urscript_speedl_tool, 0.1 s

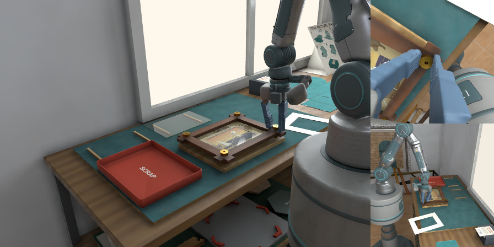R 298 485 1026, 5 100 -4, 83 -6 -56, 23. Base. Camera 557, -2 40 91, 100 6 0

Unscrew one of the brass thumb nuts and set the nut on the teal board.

speedl(in_tool([0.024, 0.000, -0.001, 0.05, 0.13, -2.21]), a=5)
rq_move(207)
set_base([0.000, 0.000, 0.00])
